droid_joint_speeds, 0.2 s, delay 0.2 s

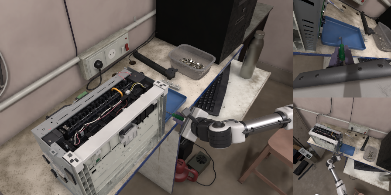R joints 65 58 -108 110 -8 -73 -138, 825 -68 810, 82 -32 -47, 3 -80 60, 15. Torso joints 681. Camera 543 493 1521, 44 -57 -70, -80 -60 -1

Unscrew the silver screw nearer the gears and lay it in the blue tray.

[0.40, -0.10, -0.71, 0.49, -1.23, -0.37, 0.42, 1.00, -0.001]
